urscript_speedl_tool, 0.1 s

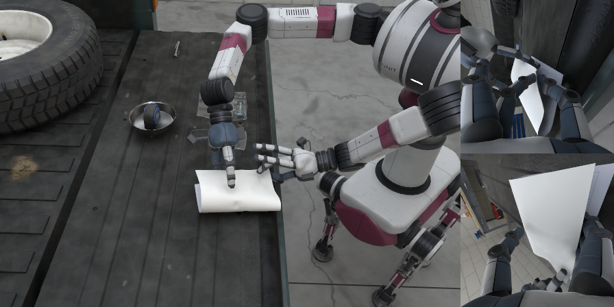R 11 812 781, 14 70 -70, -14 72 68, 90, tips 0 -32 152, 23 74 147, 0 76 146, -23 75 147. L 110 846 840, -96 28 1, 28 96 6, 0, tips 0 8 145, 23 -82 144, 0 -7 149, -23 -88 141. Camera 882, 1 68 73, 100 -2 0

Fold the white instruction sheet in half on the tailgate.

speedl(in_tool([0.001, -0.002, 0.002, 0.00, 0.00, 0.00]), a=5) # right
rq_move(66) # right
set_thumb([0.000, 0.013, -0.004]) # right
set_index([0.000, 0.000, 0.000]) # right
set_middle([0.000, 0.000, 0.000]) # right
set_ring([0.000, 0.000, 0.000]) # right
speedl(in_tool([0.000, 0.000, 0.000, 0.00, 0.00, 0.00]), a=5) # left
rq_move(255) # left
set_thumb([0.000, 0.000, 0.000]) # left
set_index([0.000, 0.000, 0.000]) # left
set_middle([0.000, 0.000, 0.000]) # left
set_ring([0.000, 0.000, 0.000]) # left
